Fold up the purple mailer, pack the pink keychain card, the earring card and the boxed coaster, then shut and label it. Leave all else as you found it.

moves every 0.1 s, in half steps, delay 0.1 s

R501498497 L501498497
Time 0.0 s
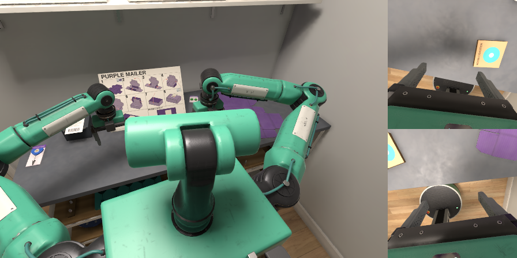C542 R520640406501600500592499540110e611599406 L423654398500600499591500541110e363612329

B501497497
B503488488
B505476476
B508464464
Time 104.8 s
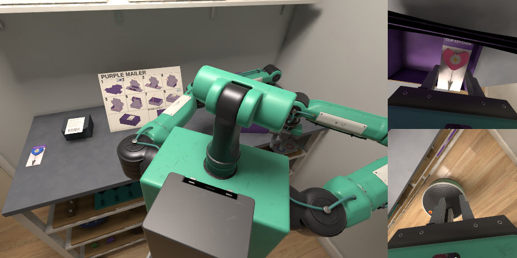C542 R594652392500600500594500467030e671596342 L596662471500600500600500503055e510618436

L496498498
L492498498
hold
hold
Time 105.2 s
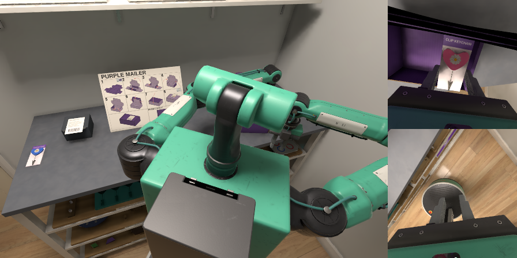C542 R595652392500600500594500466030e672596341 L595662471499600500600501502055e510618437

hold
hold
L497532492
L497566488501502497500e492536505
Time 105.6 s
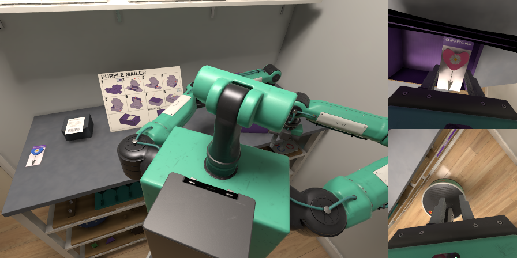C542 R595652392500600500594500467030e672596341 L596662471500600500600500503055e510618437

L497584492e492544503
L498578497e499540498
L498562497
L497542499
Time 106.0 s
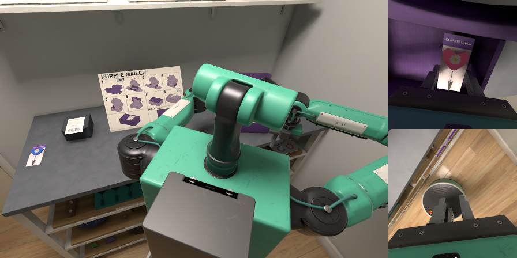C542 R595652392500600500594500467030e672596341 L595681469500600500600500502055e508628437

L497526499
L497518499500500500510
L499508498500500500509
L499504498
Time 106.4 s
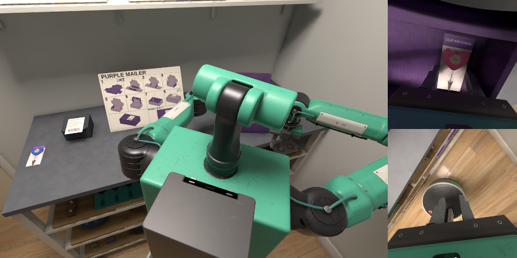C542 R595652392500600500594500467030e672596341 L595686469500600500600500502064e508630437

hold
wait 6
L496496498
hold
hold
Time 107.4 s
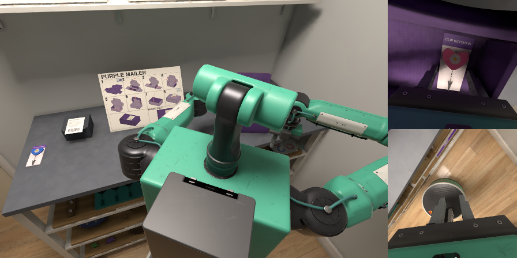C542 R595652392500600500594500467030e672596341 L595686469500600500600500502064e508631437

L497498499
hold
L496490498
L496454498
L496412498
L496390498
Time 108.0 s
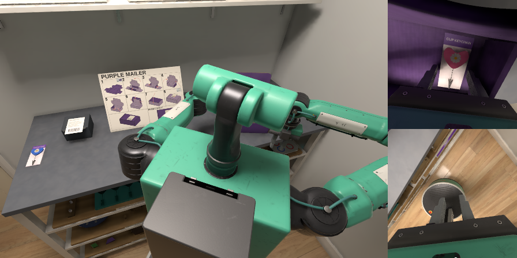C542 R595652392500600500594500467030e672596341 L595683469500600500600500502064e508629437

L492394495e501444502
L468416483500504500500e474456515
L437440469500506500500
L414468458500508500500
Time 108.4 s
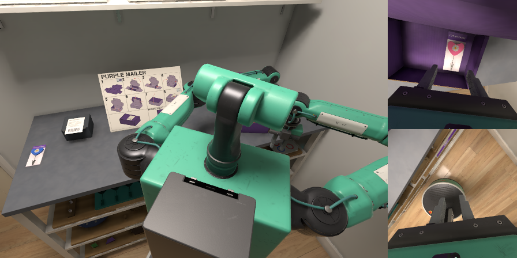C542 R595652392500600500594500467030e672597341 L591660467500600500600500500064e500618441

L405482452500510500500
L402494447498512501500
L402494447498512501500
L400496448498510501500e404504514
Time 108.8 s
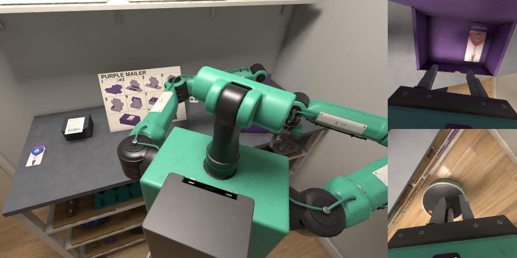C542 R595652392500600500594500467030e672597341 L572656457501600501600499492064e478620447

L400496448498510501500e403478508
L400494448498512501500e400476503
L401494450498512501500e411494498
L401494450497510502500e410502494
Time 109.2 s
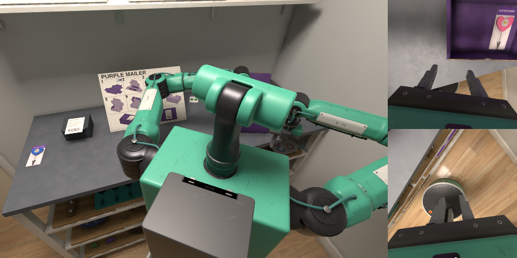C542 R595652392500600500594500467030e672596341 L554655448501600501599499485064e462617449

L400496448497510502500
L400494448498512501500
L403492448498512501500
L403494448498512501500
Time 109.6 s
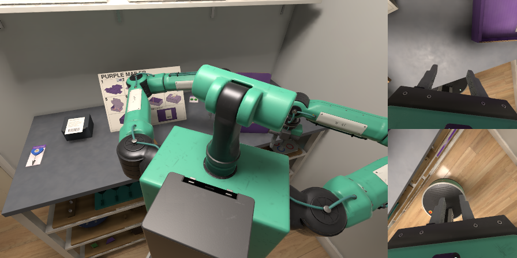C542 R595652392500600500594500467030e672596341 L533654438501600501597500477064e442617446

L403494448498510501500
L403494448498510501500
L408496450498510501500
L441498467
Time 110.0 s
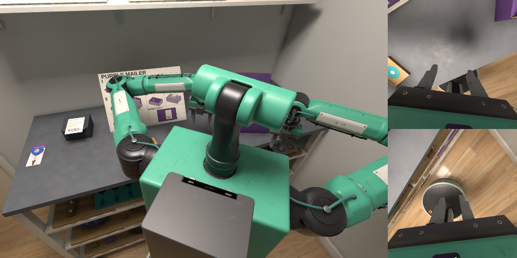C542 R594652392500600500594500467030e672596341 L512652428501600501595499470064e423618440

hold
L499500498498502501500
hold
hold
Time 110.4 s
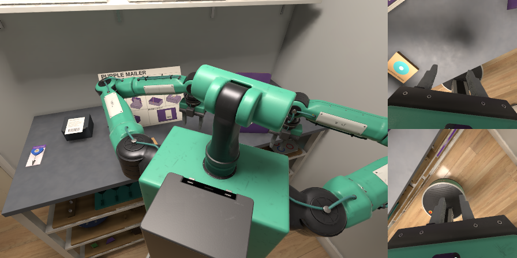C542 R594652392500600500594500466030e672596341 L505652424501600500594499467064e416618437

L498498497
B502493504
B504481511
B507468520
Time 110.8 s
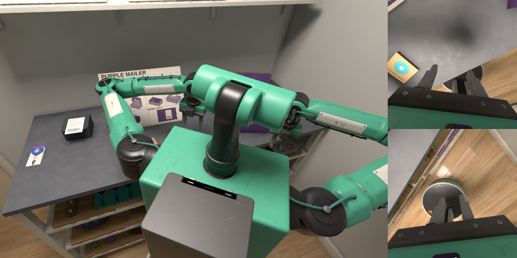C542 R595651393500600500595500467030e675596343 L505652423501600500595499468064e417618435

B511457527
B513448532
B515442535
B516439537
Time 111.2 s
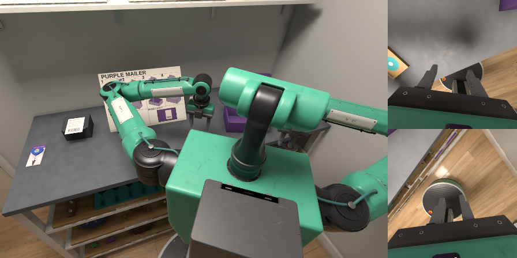C542 R609652397500600500597500475030e693596356 L516652421500600500597500475064e429618424

B515440537
B514443536
B513450532
B510459525
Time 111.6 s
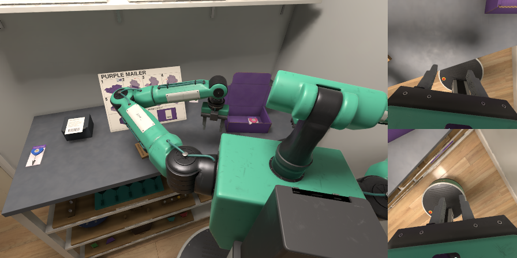C542 R623652404500600500599500485030e708596369 L529652418500600500599500485064e439618415

B507470518
B504484510
hold
hold
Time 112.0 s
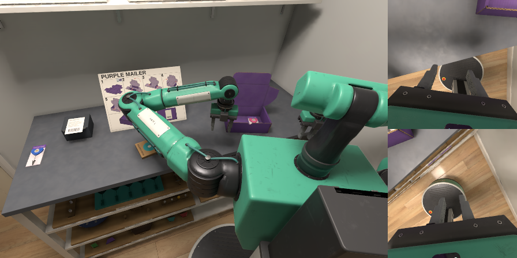C542 R632652409500600500600501490030e718596379 L537652418500600500600500491064e447618409

hold
hold
hold
hold
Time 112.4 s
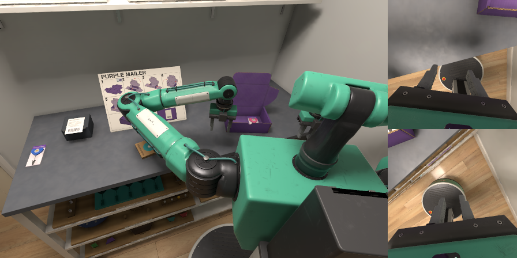C542 R631652409500600500600500490030e718596378 L536652418500600500600500491064e447618409

hold
L485504543503500501505
L472510589504498500509
L463512609504498500500
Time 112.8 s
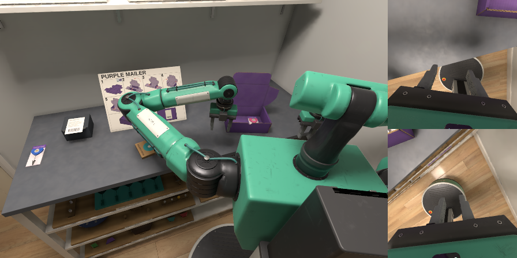C542 R631652409500600500600500490030e718596378 L535652421500600501600500490064e446618409

L465512608507498500516
L465512608507498500500
L465510608507498500500e506502506
L465508608507498500500
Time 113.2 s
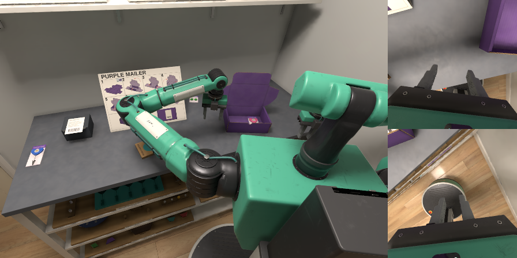C542 R631652409500600500600500490030e718596378 L527656447501600504600500492078e445621408

L466506610507498500500
L466504610507500500500
L464504611507500500500
L466502610507498500500e532496527
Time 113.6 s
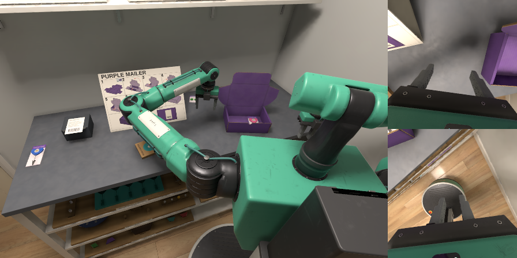C542 R631652409500600500600500490030e718596378 L521658468501600507600499493080e448622410

L470500609508498502500e536490529
L477498612510498501500
L485500614
L498502615507498500500
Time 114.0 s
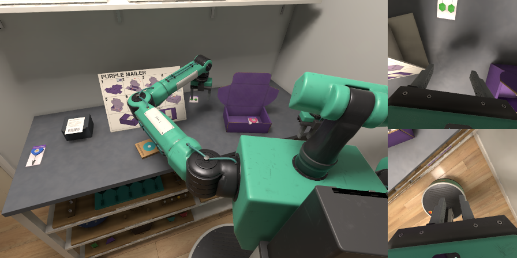C542 R631652409500600500600500490030e718597378 L514658492501599511600500494080e455621416

L509506613508498502500
L517518608508498502500e596494550
L518536598507498500500
L514566570
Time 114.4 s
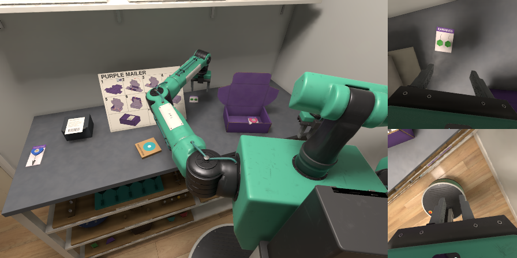C542 R631652409500600500600500490030e718596378 L516662518501599515600500496080e478620428

L506586539506500501500
L501562516
L499522503
hold
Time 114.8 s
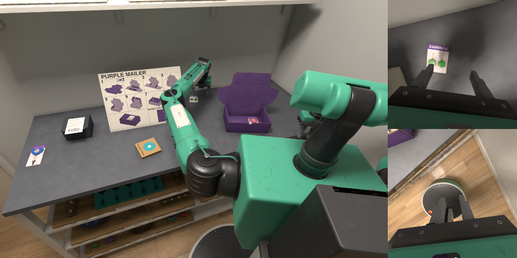C542 R631652409500600500600500490030e718596378 L517676526501599517600500496080e483626430

hold
hold
hold
L501498497
L503498498
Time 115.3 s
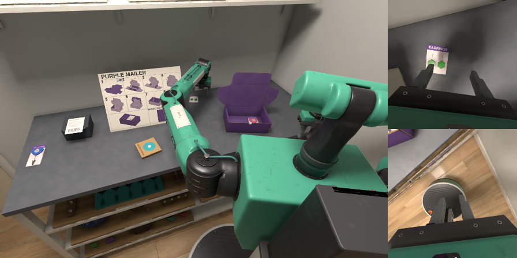C542 R631652409500600500600500490030e718596378 L517676526500598518600500496080e483626430

hold
hold
hold
L475512497500498500520
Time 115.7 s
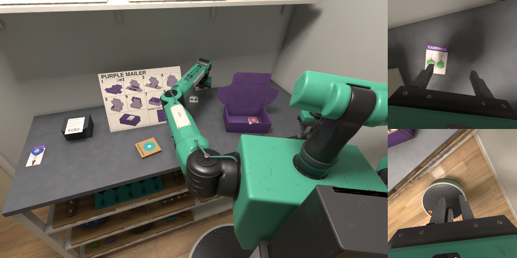C542 R631652409500600500600500490030e718596378 L518676526500598518600500496080e483626430

L453526497500496500524
L457540497
L479544497
L494536499
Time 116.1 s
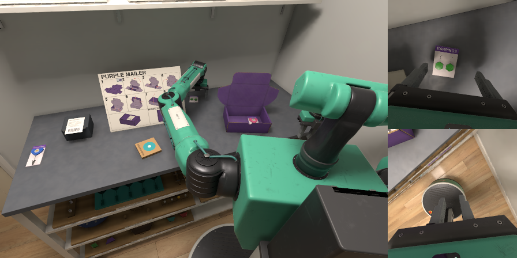C542 R631652409500600500600500490030e718596378 L511682526500598517600500498104e480630428

L499522498500498500460
L501508497500498500460e509500503
L500504496500500500460e507496503
L498502497500500500481
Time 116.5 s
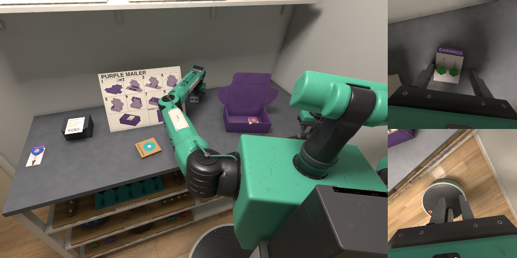C542 R631652409500600500600500490030e718596378 L510687526500598517600500499067e481631428

hold
hold
L500458496
L503412493500500500490
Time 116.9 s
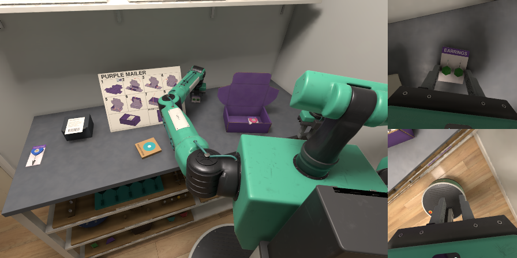C542 R631652409500600500600500490030e718596378 L510685526500599517600500499055e480630428

L504386488
L504394476
L500416448e456466483
L497442421e429480467
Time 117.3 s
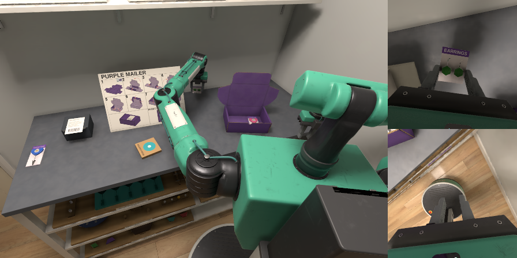C542 R631652409500600500600500490030e718596378 L511663521500598518600500499055e474621426

L493468400e418498458
L495488392497498499500e419506452
L502496389
L511496391
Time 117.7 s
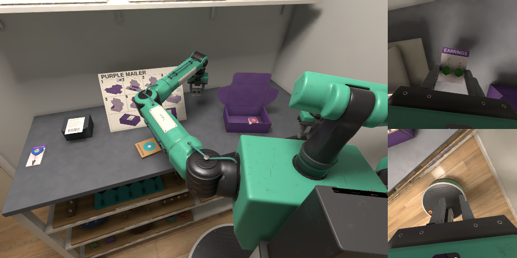C542 R631652409500600500600500490030e718597378 L510659499500598518600501500055e456621416

L520496390
L525498391499498498500
L533500393
L541498397e482498483
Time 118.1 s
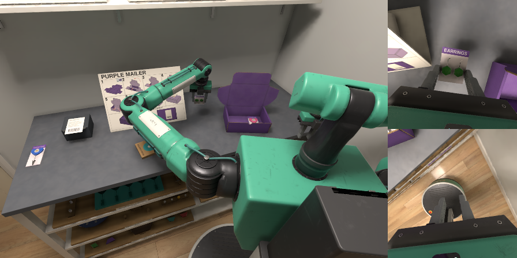C542 R631652409500600500600500490030e718596378 L515658477500598519600500501055e446622408

L559500410497500499500
L576502425497498499500
L593504452
L604504476
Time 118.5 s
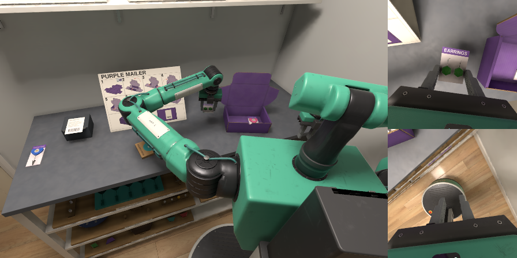C542 R631652409500600500600500490030e718597378 L527658462499598518600500501055e446622409

L609504492
L608504502e584498557
L608504505e586496552
L608502505e593496549
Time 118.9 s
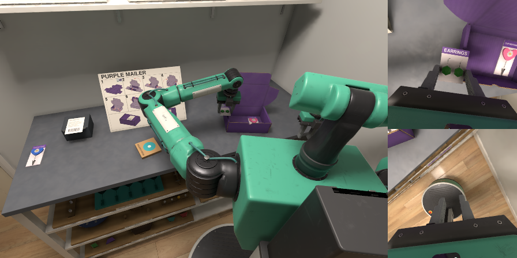C542 R631652409500600500600500490030e718596378 L550659461499599517600501502055e463622421

L608504505e597500544
L607504507e598502537
L606504506e597500533
L605504504e597500525
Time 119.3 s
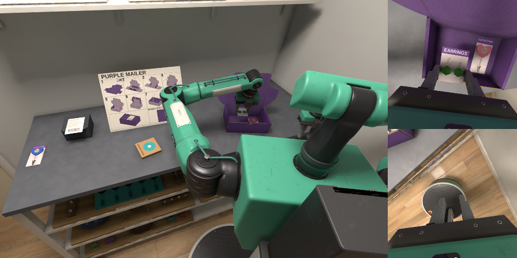C542 R631651409500600500600500490030e718596378 L573660463499599517600501502055e483621430

L606506506e601504521
Re498494501 L600500507e595496515
L560504502
L519500500
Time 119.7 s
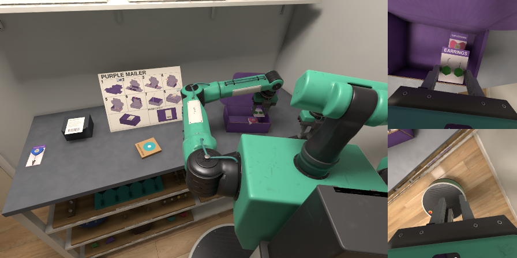C542 R631652409500600500600500490030e718596378 L596662464499599517600501501055e507621435

hold
hold
L499498498
hold
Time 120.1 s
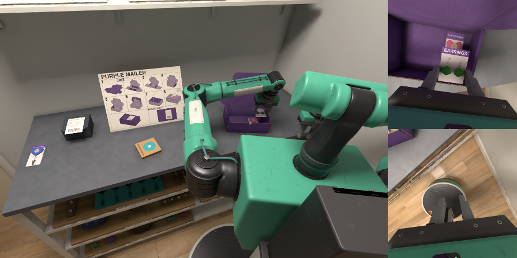C542 R631652409500600500600500490030e718596378 L596662464500598517600500501055e507621435

L498514501
L495542508
L494566509
L495572503
